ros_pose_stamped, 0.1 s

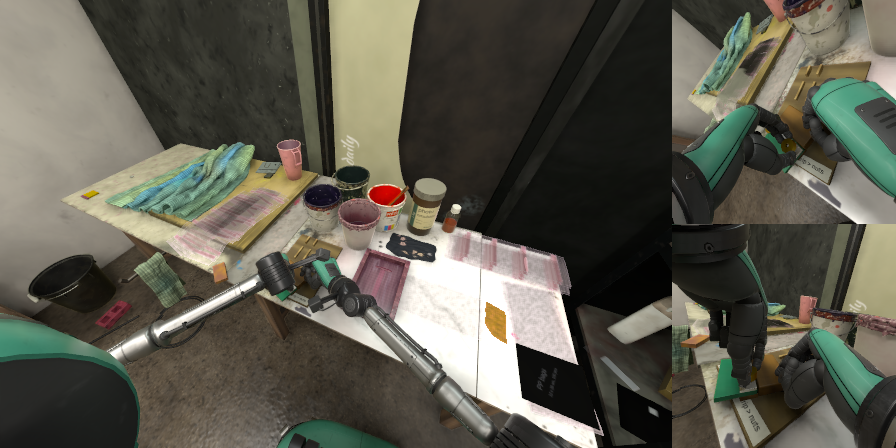R 480 250 36, 11 72 -69, 78 37 51, 0, tips 21 44 80, 19 41 121, 6 44 75, -10 40 66, -22 38 60. L 429 272 48, 2 -1 -100, -75 -67 -1, 18, tips 16 -30 124, 24 -63 126, 6 -64 125, -10 -40 65, -21 -39 59. Base. Camera 138 24 595, 69 23 -69, 29 -96 -4
right_pose: {position: {x: 0.4797, y: 0.2498, z: 0.0363}, orientation: {x: -0.418, y: -0.818, z: -0.376, w: 0.123}}
right_gripper: {position: 0.0000}
right_thumb: {thumb_x: 0.0213, thumb_y: 0.0439, thumb_z: 0.0804}
right_index: {index_x: 0.0185, index_y: 0.0410, index_z: 0.1210}
right_middle: {middle_x: 0.0059, middle_y: 0.0438, middle_z: 0.0747}
right_ring: {ring_x: -0.0101, ring_y: 0.0402, ring_z: 0.0663}
right_little: {little_x: -0.0225, little_y: 0.0383, little_z: 0.0602}
left_pose: {position: {x: 0.4292, y: 0.2720, z: 0.0480}, orientation: {x: 0.913, y: -0.408, z: 0.010, w: 0.001}}
left_gripper: {position: 0.0184}
left_thumb: {thumb_x: 0.0159, thumb_y: -0.0300, thumb_z: 0.1245}
left_index: {index_x: 0.0240, index_y: -0.0630, index_z: 0.1258}
left_middle: {middle_x: 0.0065, middle_y: -0.0639, middle_z: 0.1252}
left_ring: {ring_x: -0.0097, ring_y: -0.0403, ring_z: 0.0651}
left_little: {little_x: -0.0210, little_y: -0.0387, little_z: 0.0588}
base: {forward: 0.0000, left: 0.0000, turn_left: 0.000}

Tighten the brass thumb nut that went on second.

right_pose: {position: {x: 0.4788, y: 0.2484, z: 0.0252}, orientation: {x: -0.419, y: -0.821, z: -0.368, w: 0.123}}
right_thumb: {thumb_x: 0.0213, thumb_y: 0.0440, thumb_z: 0.0805}
right_index: {index_x: 0.0175, index_y: 0.0400, index_z: 0.1210}
right_middle: {middle_x: 0.0059, middle_y: 0.0438, middle_z: 0.0746}
right_ring: {ring_x: -0.0100, ring_y: 0.0401, ring_z: 0.0665}
right_little: {little_x: -0.0224, little_y: 0.0388, little_z: 0.0605}
left_pose: {position: {x: 0.4272, y: 0.2714, z: 0.0467}, orientation: {x: 0.784, y: -0.620, z: 0.010, w: 0.003}}
left_gripper: {position: 0.0024}
left_thumb: {thumb_x: 0.0159, thumb_y: -0.0460, thumb_z: 0.1195}
left_index: {index_x: 0.0220, index_y: -0.0530, index_z: 0.1226}
left_middle: {middle_x: 0.0055, middle_y: -0.0579, middle_z: 0.1222}
left_ring: {ring_x: -0.0097, ring_y: -0.0403, ring_z: 0.0621}
left_little: {little_x: -0.0200, little_y: -0.0387, little_z: 0.0562}
